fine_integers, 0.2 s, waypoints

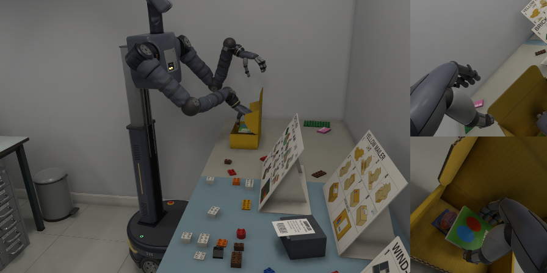R 478 161 92, 0 0 -100, 99 13 0, 71, tips 16 5 125, 21 90 125, 4 91 125, -12 89 122, -28 88 109. L 514 223 387, 34 -6 -94, -92 18 -34, 72, tips 15 -4 125, 21 -91 125, 4 -91 125, -13 -91 122, -27 -93 108. Base. Camera 942 -1592 726, -36 86 -36, 93 36 -5
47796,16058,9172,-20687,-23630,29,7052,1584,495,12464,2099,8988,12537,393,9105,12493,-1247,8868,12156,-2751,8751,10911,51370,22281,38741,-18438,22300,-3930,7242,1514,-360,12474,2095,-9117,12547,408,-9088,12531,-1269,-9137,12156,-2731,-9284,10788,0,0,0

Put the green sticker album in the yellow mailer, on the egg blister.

48573,16337,6555,-20823,-23482,-6,5568,1668,1988,12455,2069,8037,12585,395,8820,12480,-1251,8745,12161,-2752,8816,10924,51430,22298,38703,-18440,22304,-3927,7239,1522,-329,12472,2093,-9122,12545,410,-9153,12526,-1275,-9171,12158,-2731,-9278,10821,3,-1,-1
